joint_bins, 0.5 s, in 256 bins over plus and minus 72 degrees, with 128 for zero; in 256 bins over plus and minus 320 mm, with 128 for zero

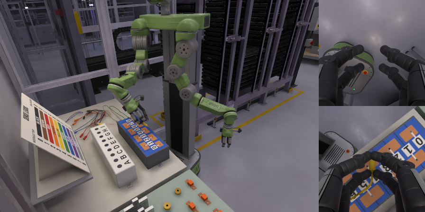R joints -29 17 65 21 79 -131 48, 468 161 993, -29 41 -86, 81 59 1, 0, tips 18 -6 146, 18 5 146, -18 9 146, -18 -9 147. L joints 104 -26 44 58 154 90 -103, 11 488 667, 0 0 -100, 89 46 0, 26, tips 18 21 147, 18 -21 147, -18 -21 147, -18 21 147. Torso joints 744. Base. Camera 1078 839 1586, -65 -58 -49, -64 76 -6

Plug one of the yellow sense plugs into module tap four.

105 125 134 136 100 108 119 0 128 128 128 128 128 128 128 128 128 128 128 128 128 128 128 128 128 128 128 52 128 128 128 128 128 128 128 128 128 128 128 128 128 128 128 128
